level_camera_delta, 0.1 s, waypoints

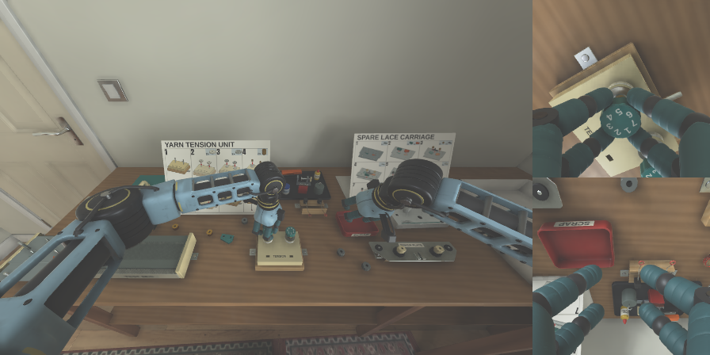R 265 414 329, 0 91 42, -100 0 0, 30, tips 19 -23 131, 19 23 131, -19 23 131, -19 -23 131. L 5 504 328, -1 100 -1, 50 1 87, 10, tips 19 12 130, 19 -14 131, -19 -13 131, -19 13 131. Base. Head 0 40. Camera 598, 0 65 76, 100 0 0

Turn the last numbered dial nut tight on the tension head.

R501499500500500500499t500501499i500500500m500500500r500500500 L500499500500545500490t500497499i500508497m500505498r500491497 B500500500 E495498
